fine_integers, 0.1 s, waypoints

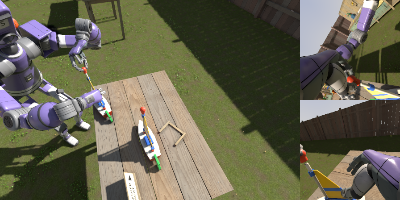R 595 22 207, -51 50 -70, 64 77 8, 45, tips 15 17 124, 24 76 126, 6 77 125, -10 40 66. L 492 97 295, 41 -27 -87, 11 96 -25, 17, tips 16 -30 124, 23 -62 125, 6 -63 125, -10 -43 55. Base. Camera 1090 -319 812, -27 56 -79, 91 42 -1
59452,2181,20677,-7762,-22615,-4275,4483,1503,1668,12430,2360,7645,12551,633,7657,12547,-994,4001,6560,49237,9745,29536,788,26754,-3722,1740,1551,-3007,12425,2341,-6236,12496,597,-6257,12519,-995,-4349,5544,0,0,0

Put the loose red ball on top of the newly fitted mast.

59447,2208,20744,-7762,-22614,-4278,4459,1519,1728,12423,2357,7652,12548,629,7665,12543,-993,4000,6570,49237,9745,28736,694,26747,-3645,246,1728,-4767,11890,2198,-5353,12216,584,-5310,12135,-993,-4288,5570,-1,113,-7
